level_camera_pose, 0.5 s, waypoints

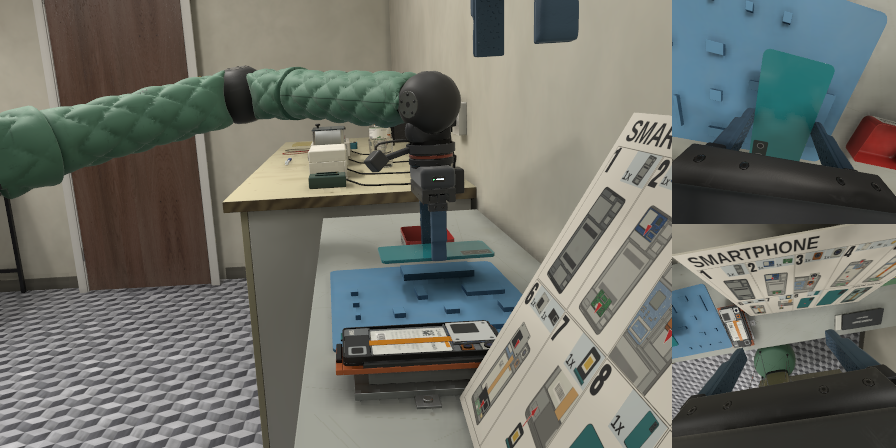R 113 -30 383, 0 100 0, 4 0 -100, 110. L 132 231 862, 0 100 0, -2 0 100, 79. Camera 1147, -1 22 98, 100 6 0
R528492346500600500504500400110 L533558465500600500498500600079

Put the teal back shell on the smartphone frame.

R528493345500600500504500400110 L523556419500600501500499600076
